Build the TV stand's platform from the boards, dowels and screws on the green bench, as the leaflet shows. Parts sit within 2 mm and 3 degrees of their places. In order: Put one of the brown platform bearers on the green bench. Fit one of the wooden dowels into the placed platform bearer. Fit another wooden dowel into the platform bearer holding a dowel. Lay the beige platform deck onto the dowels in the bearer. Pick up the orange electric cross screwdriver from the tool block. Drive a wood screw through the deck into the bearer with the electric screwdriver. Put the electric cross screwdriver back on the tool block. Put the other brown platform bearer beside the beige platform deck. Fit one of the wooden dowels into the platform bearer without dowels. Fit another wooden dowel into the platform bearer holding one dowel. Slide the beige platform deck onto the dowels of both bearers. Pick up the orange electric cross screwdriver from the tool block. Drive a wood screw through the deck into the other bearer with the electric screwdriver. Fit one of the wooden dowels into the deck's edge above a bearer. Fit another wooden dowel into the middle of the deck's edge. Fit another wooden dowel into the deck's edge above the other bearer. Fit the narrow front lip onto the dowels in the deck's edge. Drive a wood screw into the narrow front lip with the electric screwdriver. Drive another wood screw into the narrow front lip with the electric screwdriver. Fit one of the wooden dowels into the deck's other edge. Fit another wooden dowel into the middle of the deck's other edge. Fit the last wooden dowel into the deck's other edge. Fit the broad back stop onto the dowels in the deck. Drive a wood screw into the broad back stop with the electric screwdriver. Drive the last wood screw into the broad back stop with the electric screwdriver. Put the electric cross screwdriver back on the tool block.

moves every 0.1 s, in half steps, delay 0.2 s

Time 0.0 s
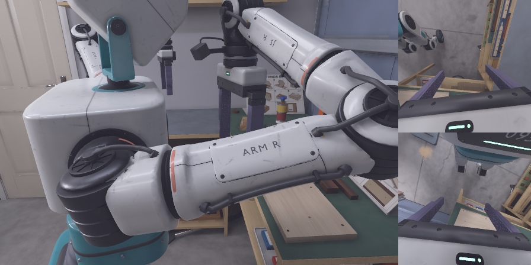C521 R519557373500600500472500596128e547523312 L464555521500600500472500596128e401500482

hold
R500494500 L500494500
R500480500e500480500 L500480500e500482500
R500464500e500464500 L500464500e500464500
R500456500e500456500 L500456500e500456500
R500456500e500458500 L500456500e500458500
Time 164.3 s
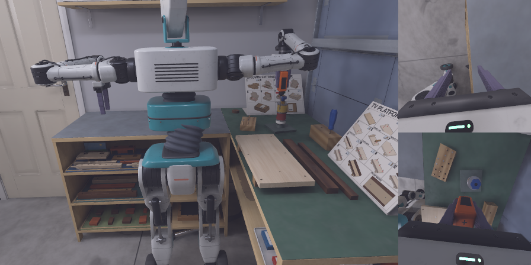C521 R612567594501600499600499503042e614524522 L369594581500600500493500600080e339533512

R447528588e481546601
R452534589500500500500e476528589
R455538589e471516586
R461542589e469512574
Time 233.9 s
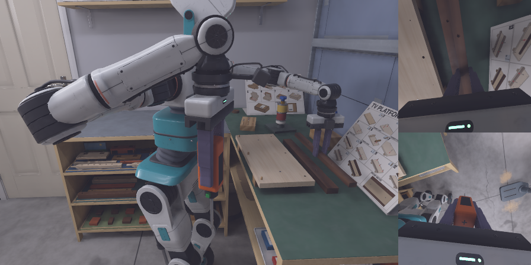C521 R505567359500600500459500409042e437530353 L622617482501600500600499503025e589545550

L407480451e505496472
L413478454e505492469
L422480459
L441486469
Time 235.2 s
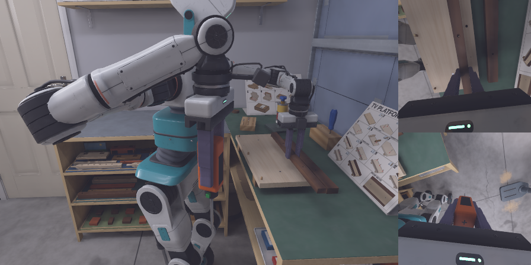C521 R505567359500600500459500409042e437530353 L588610464500600500600500503025e590545539

R495494504 B451499530
B445498533
B444498534
B448498532
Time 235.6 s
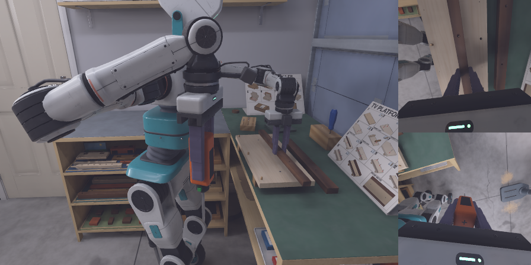C521 R500567366500600500465500406042e432530356 L576610476500600500600500509025e573545551

B458499526
B471500518
R503500497 B487500508
hold
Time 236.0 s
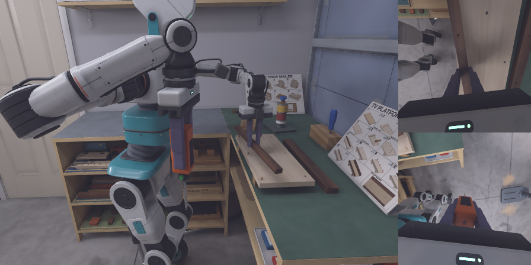C521 R489566377500600499474499403042e423530360 L555609493501600500598499518025e545545568

hold
hold
hold
hold
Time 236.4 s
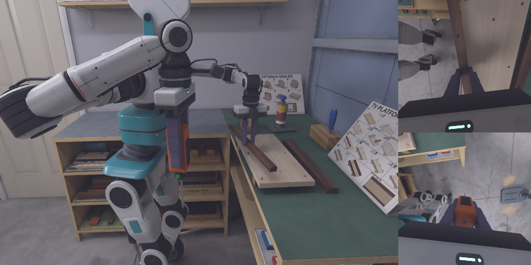C521 R488567378500600500475500403042e422530360 L552610496500600500598500520025e541545570

hold
L502502499500504500500
L502508496500510500500
L503516495500514500500
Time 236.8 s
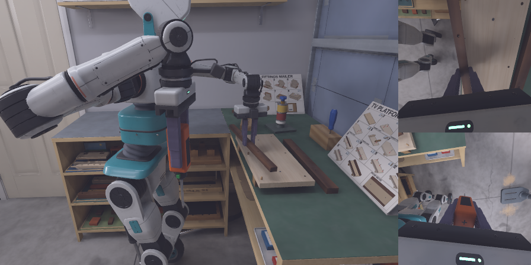C521 R488567378500600500475500403042e422530360 L552610496500600500598500519025e541545570

L503520495500516500500
L502518496500514500500
L500512497500510500500
L502506499499506498500
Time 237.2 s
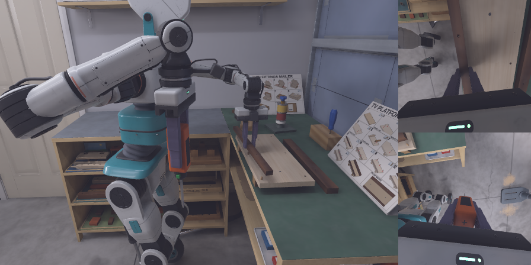C521 R488567378500600500475500403042e422530360 L553613495500600500600500510025e541546569

hold
L500500500500500500500
L500498500
hold
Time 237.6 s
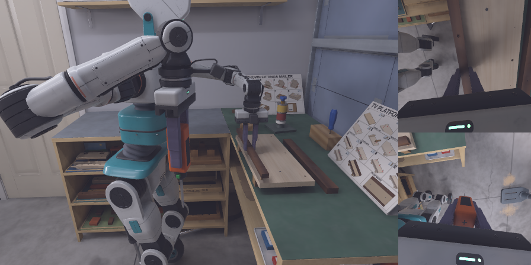C521 R488567378500600500475500403042e422530360 L553615494501600500600499505025e541547569

hold
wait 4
L502498499
hold
L500498500
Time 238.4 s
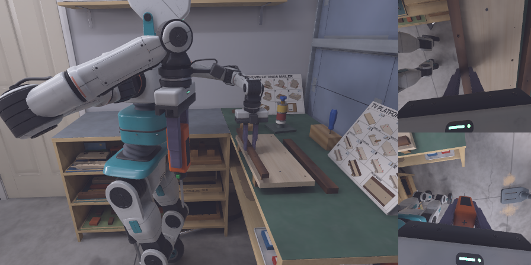C521 R488567378500600500475500403042e422530360 L553615494500600500600500505025e541547568

hold
L498500501
L498506504
L497514508500502500500
L497514505
L497510503
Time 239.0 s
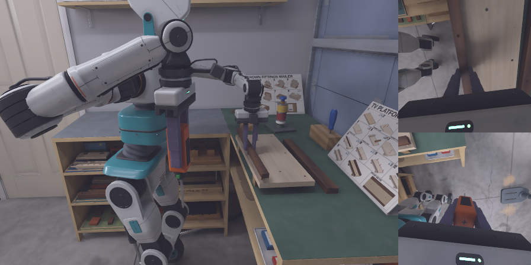C521 R488567378500600500475500403042e422530360 L553615494500600500600500505025e541547569

L498508501
L500508500
L501508502
L500508500
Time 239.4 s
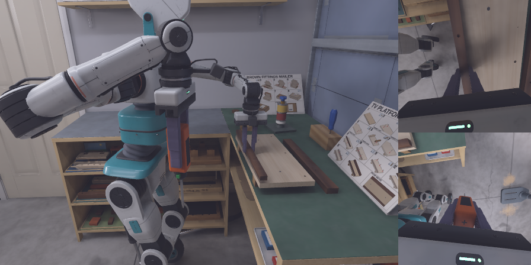C521 R488567378500600500475500403042e422530360 L552618495500600500600500504025e540548570

L500508500
L500512500
hold
hold
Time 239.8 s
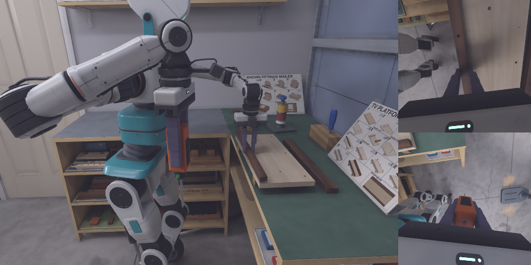C521 R488566378500600500475500403042e422530360 L552619495501600500600499504025e540549570

L500504500
L500500500498500501513
L500498500
L500498500500500500500
hold
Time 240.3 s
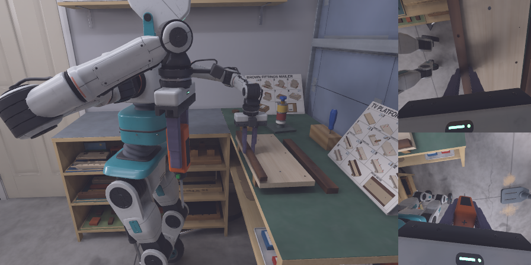C521 R488567378500600500475500403042e422530360 L552619495500600500600500504025e540549570

hold
hold
L500496500
L500480500
L500464494
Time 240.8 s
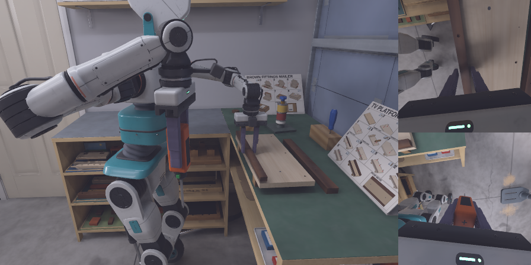C521 R488567378500600500475500403042e422530360 L552618495500600500600500504038e540549570

L501460467
L504466434500500500487
L504480407
L504492394500500500470e505488395
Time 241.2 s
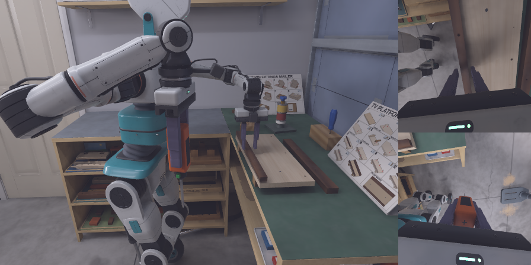C521 R488566378500600500475500403042e422530360 L553612492500600500600500504038e541546567

L503500397
L504502407499500498476
L504508431
L503514458
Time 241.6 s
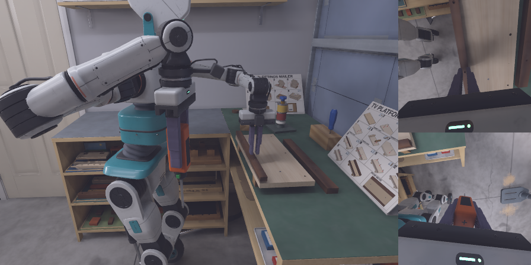C521 R488567378500600499475499403042e422530360 L553610471500600500600500504007e542544545

L501522480
L502524493
L502522499
L500518500
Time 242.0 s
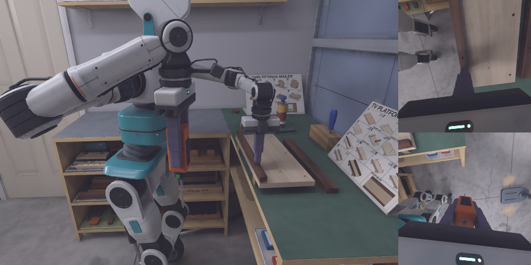C521 R488567378500600500475500403042e422530360 L554612460500600500600500504000e540545534

L500516500
L500524500
L500528500
L500532500
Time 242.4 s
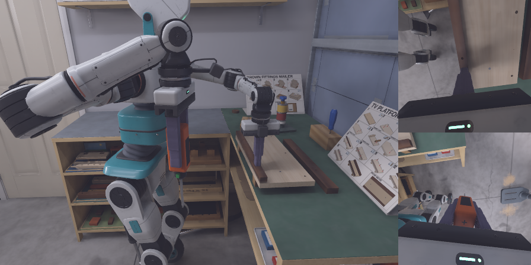C521 R488566378500600500475500403042e422530360 L554615460500600500600500504000e540547534

L500538500
L500542500
L500542500
hold
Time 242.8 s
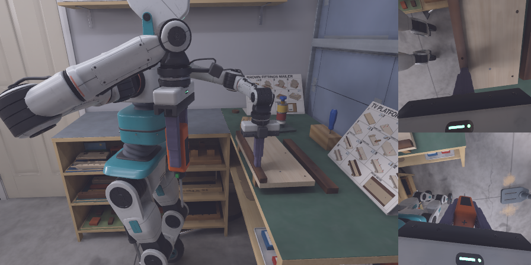C521 R487566378500600499475500403042e422530360 L554616460501600500600499504000e540547534

hold
L500522500
L500502506498500501500
L499478527
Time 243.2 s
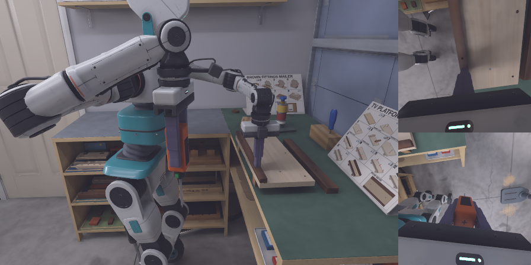C521 R487566378500600499475500403042e422530360 L554616460501600501600499504000e539547533

L497460555e518476564
L495466583
L497486603
L496498612
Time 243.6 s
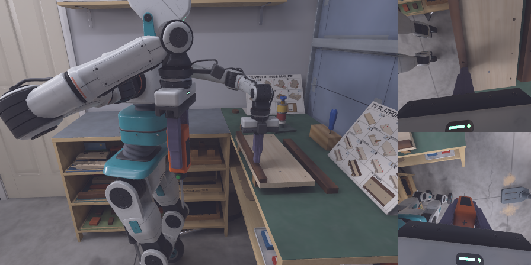C521 R488567378500600500475500403042e422530360 L554612466501600500600499504000e542545540

L494500613
L493498614
L496498615
L497500613e470488603
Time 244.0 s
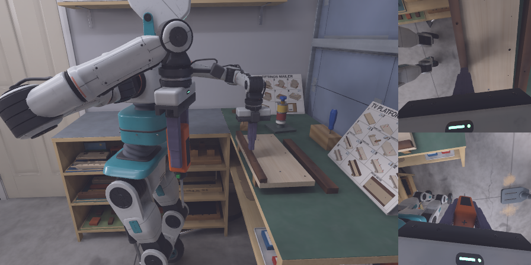C521 R488566378500600500475500403042e422530360 L553610489501600499600499504000e542545564

L496500612
L493498606
L494500595
L498506571
